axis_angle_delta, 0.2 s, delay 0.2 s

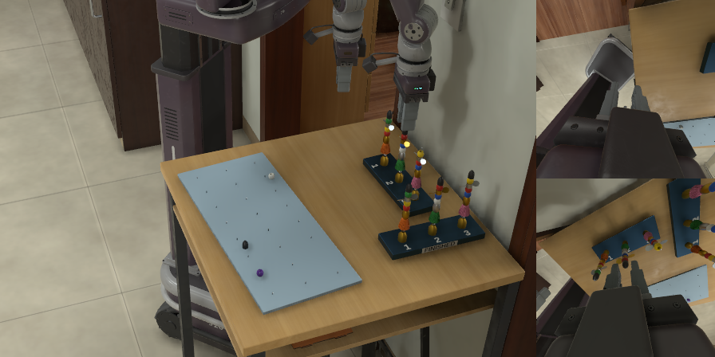R 478 -168 977, 0 0 -100, 56 -83 0, 21. L 256 24 907, -1 0 -100, 48 -88 -1, 26. Camera 889 -1619 1937, -36 71 -60, 89 46 1

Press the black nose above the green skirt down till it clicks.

right position: 0.0 0.0 -1.2; rotation: -0.37 -0.90 -0.22 0.1
left position: 0.0 0.0 0.0; rotation: 0.35 -0.08 0.93 0.1
